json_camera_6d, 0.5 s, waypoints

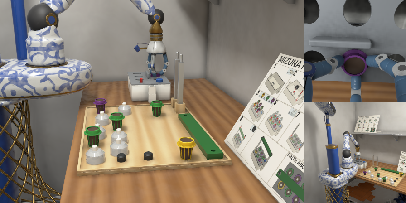R 20 -136 1544, 1 96 29, 34 -28 90, 36, tips 0 -29 147, 24 14 147, -17 11 147. Base. Camera 394, 0 -96 -28
{"arm": {"position": [0.020, -0.136, 1.544], "rotation": [-0.942, -0.086, 0.325, 0.336, -0.279, 0.900], "gripper": 0.036, "thumb": [0.000, -0.029, 0.147], "index": [0.024, 0.014, 0.147], "middle": [-0.017, 0.011, 0.147]}, "base": [0.000, 0.000, 0.000]}

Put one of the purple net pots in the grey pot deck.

{"arm": {"position": [0.020, -0.141, 1.543], "rotation": [-0.942, -0.086, 0.325, 0.336, -0.279, 0.900], "gripper": 0.045, "thumb": [0.000, -0.035, 0.147], "index": [0.030, 0.017, 0.147], "middle": [-0.025, 0.015, 0.147]}, "base": [0.000, 0.000, 0.000]}
